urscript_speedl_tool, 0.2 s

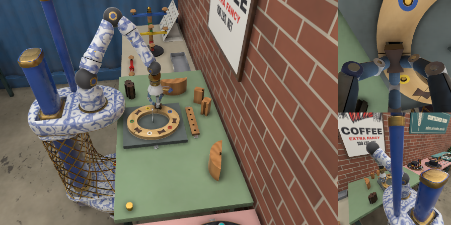R -93 991 1186, 0 100 0, -69 0 -72, 13, tips 0 -15 146, 14 7 146, -12 7 146. Base. Camera 1068, -1 67 74, 100 2 0

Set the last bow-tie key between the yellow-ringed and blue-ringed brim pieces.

speedl(in_tool([0.006, -0.006, 0.004, -0.17, -0.20, 0.11]), a=5)
rq_move(254)
set_thumb([0.000, 0.000, 0.000])
set_index([0.000, 0.000, 0.000])
set_middle([0.000, 0.000, 0.000])
set_base([0.000, 0.000, 0.00])
